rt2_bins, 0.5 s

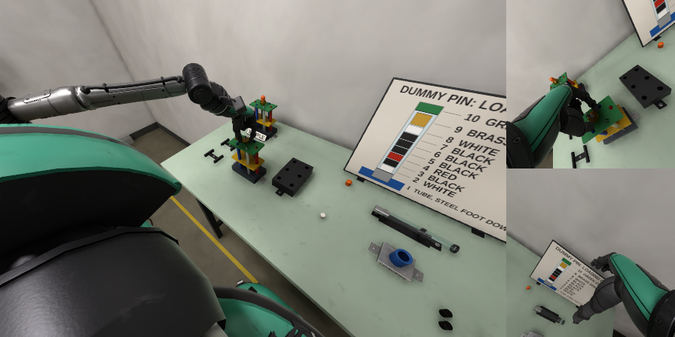R 563 -88 1314, 0 0 -100, 100 0 0, 96, tips 15 -12 123, 21 106 124, 4 106 125, -13 107 122, -28 104 102. L 416 355 1012, 1 -1 -100, -100 5 -1, 3, tips 3 -33 124, 27 -59 125, 7 -45 69, -10 -40 63, -22 -41 56. Base. Head 39 43. Camera 100 51 1337, 51 45 -73, 62 -78 -5

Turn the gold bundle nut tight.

0 128 128 128 128 128 128 0 128 128 128 128 128 128 128 128 128 128 128 128 128 128 128 128 128 128 128 128 128 224 127 143 130 129 115 130 128 128 128 128 128 128 128 128 128 128 128 128 128 128
